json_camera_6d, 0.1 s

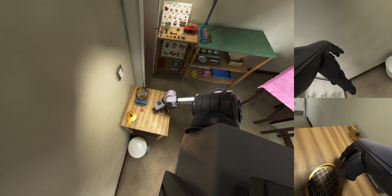R 113 111 920, 11 42 90, -95 32 -3, 26, tips 15 26 124, 22 68 126, 5 67 126, -11 40 66, -27 37 59. L -124 644 548, 0 45 89, 99 14 -7, 96, tips 15 12 123, 26 -105 124, 5 -106 125, -16 -106 122, -40 -102 103. Base. Head -67 63. Camera 944, 0 -45 -89
{"right": {"position": [0.113, 0.111, 0.920], "rotation": [0.305, 0.851, -0.428, -0.946, 0.322, -0.034], "gripper": 0.026, "thumb": [0.015, 0.026, 0.124], "index": [0.022, 0.068, 0.126], "middle": [0.005, 0.067, 0.126], "ring": [-0.011, 0.040, 0.066], "little": [-0.027, 0.037, 0.059]}, "left": {"position": [-0.124, 0.644, 0.548], "rotation": [0.151, -0.882, 0.445, 0.988, 0.136, -0.066], "gripper": 0.096, "thumb": [0.015, 0.012, 0.123], "index": [0.026, -0.105, 0.124], "middle": [0.005, -0.106, 0.125], "ring": [-0.016, -0.106, 0.122], "little": [-0.040, -0.102, 0.103]}, "base": [0.000, 0.000, 0.000], "head": [-1.171, 1.106]}

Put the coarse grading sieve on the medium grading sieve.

{"right": {"position": [0.118, 0.120, 0.924], "rotation": [0.306, 0.850, -0.429, -0.946, 0.323, -0.033], "gripper": 0.026, "thumb": [0.015, 0.026, 0.124], "index": [0.022, 0.068, 0.125], "middle": [0.005, 0.068, 0.126], "ring": [-0.012, 0.041, 0.065], "little": [-0.028, 0.037, 0.059]}, "left": {"position": [-0.124, 0.644, 0.548], "rotation": [0.152, -0.883, 0.444, 0.988, 0.136, -0.066], "gripper": 0.096, "thumb": [0.015, 0.012, 0.123], "index": [0.026, -0.105, 0.124], "middle": [0.005, -0.106, 0.125], "ring": [-0.016, -0.106, 0.122], "little": [-0.040, -0.102, 0.103]}, "base": [0.000, 0.000, 0.000], "head": [-1.170, 1.106]}
